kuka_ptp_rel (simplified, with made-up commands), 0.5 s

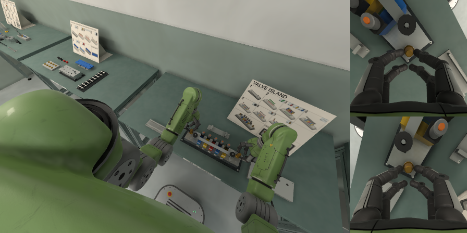R joints 1 2 33 75 124 154 88, 492 -166 72, -9 15 -98, 87 49 -1, 22, tips 19 -19 147, 18 19 147, -18 9 144, -18 -11 144. L joints 0 11 18 83 113 165 66, 495 165 71, -11 -12 -99, -74 67 0, 17, tips 19 17 146, 18 -17 146, -18 -9 143, -18 8 143. Torso joints 798. Base. Camera 96 37 784, 49 30 -82, 52 -86 0

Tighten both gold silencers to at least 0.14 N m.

R: PTP_REL {A1 -6.50, A2 1.21, A3 11.09, A4 -18.25, A5 -5.00, A6 -3.63, A7 -50.10}
R: GRIP(20.2)
R: SET_thumb({thumb_x 0.0, thumb_y 0.7, thumb_z -1.0})
R: SET_index({index_x 0.0, index_y -2.2, index_z -1.0})
R: SET_middle({middle_x 0.0, middle_y 6.6, middle_z 2.6})
R: SET_ring({ring_x 0.0, ring_y -6.3, ring_z 2.1})
L: PTP_REL {A1 1.54, A2 -0.97, A3 -15.42, A4 21.26, A5 12.53, A6 -11.86, A7 61.54}
L: GRIP(16.2)
L: SET_middle({middle_x 0.0, middle_y -1.2, middle_z 0.0})
L: SET_ring({ring_x 0.0, ring_y 1.9, ring_z 1.0})
